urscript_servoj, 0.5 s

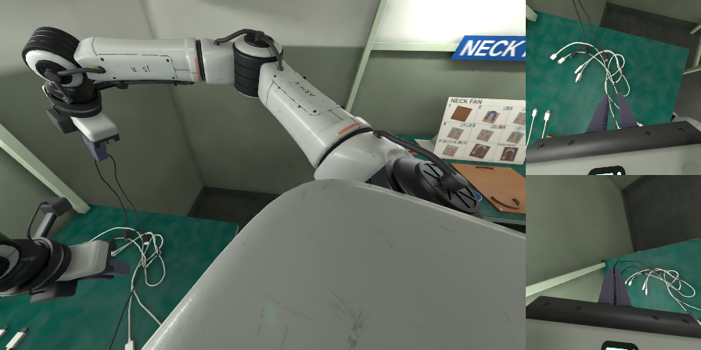R joints 108 30 -100 77 -96 69 -40, 674 -172 294, 53 4 -85, -85 4 -52, 2. L joints 91 18 -98 97 80 -68 40, 479 -26 126, 21 -20 -96, -68 -73 0, 21. Torso joints 385. Base. Head -59 42. Camera 113 -72 561, 39 -63 -67, -85 -52 0
servoj([1.8875, 0.5322, -1.7443, 1.3400, -1.6829, 1.2118, -0.6897]) # right
rq_move(251) # right
servoj([1.5969, 0.3056, -1.7166, 1.6995, 1.3908, -1.1925, 0.6897]) # left
rq_move(213) # left
set_torso([0.385])
set_base([0.000, 0.000, 0.0000])
set_head([-1.0251, 0.7345])

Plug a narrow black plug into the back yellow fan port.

servoj([1.8916, 0.5313, -1.7419, 1.3372, -1.6791, 1.2166, -0.6931]) # right
rq_move(255) # right
servoj([1.4169, 0.2829, -1.8105, 1.5049, 1.2273, -0.9448, 0.5564]) # left
set_torso([0.382])
set_base([0.000, 0.000, -0.0001])
set_head([-1.0237, 0.7345])
